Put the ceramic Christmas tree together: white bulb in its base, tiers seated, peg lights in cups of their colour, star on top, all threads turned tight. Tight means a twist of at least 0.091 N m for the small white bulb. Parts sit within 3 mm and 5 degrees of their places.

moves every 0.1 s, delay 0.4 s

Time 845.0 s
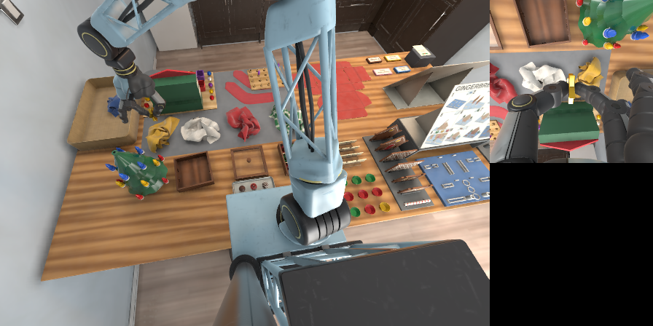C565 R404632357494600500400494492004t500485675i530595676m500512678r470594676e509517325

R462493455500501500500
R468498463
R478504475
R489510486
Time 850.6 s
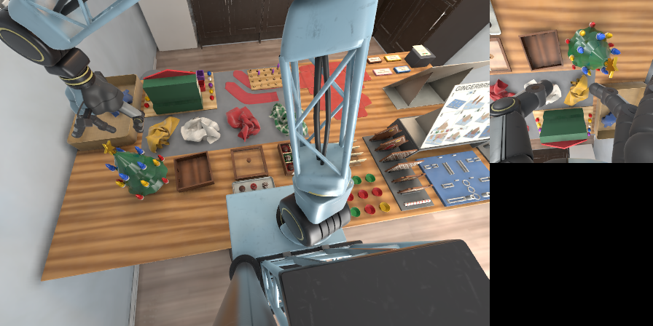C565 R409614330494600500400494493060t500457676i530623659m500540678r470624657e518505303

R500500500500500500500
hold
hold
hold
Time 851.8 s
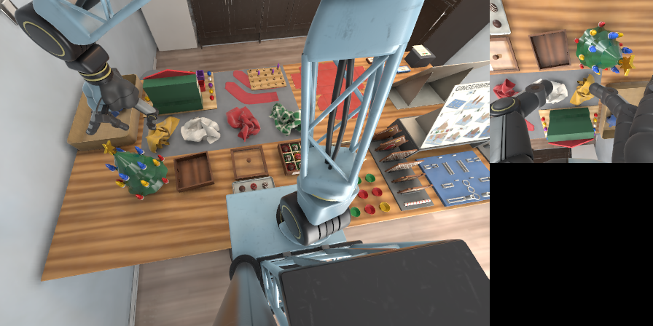C565 R414614331494600500400494493060t500457676i530623659m500540678r470624657e521503301

hold
hold
hold
hold
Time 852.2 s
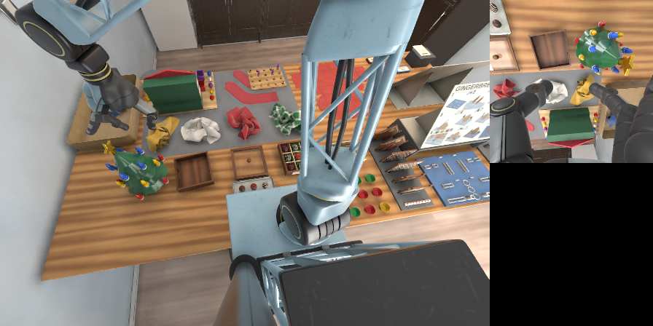C565 R414614331494600500400494493060t500457676i530623659m500540678r470624657e521503301

done
